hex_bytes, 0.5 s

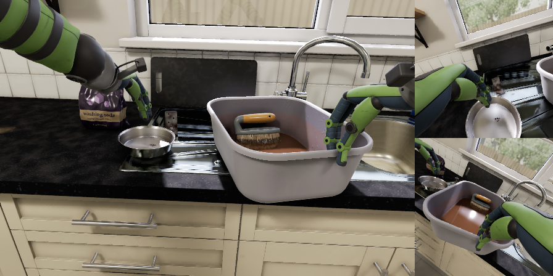R 244 213 418, -16 97 16, -15 -18 97, 7, tips 15 27 147, 23 48 144, 6 50 144. L -155 230 638, 27 90 35, 16 32 -93, 0, tips 14 -38 145, 24 -47 144, 6 -48 143. Camera 335, 1 42 91, 100 -3 0

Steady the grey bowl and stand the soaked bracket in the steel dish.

801801800800800800FFF8008008008008008008008008008576E487A8358C0785CD780391A80980C71E80C8007517FF
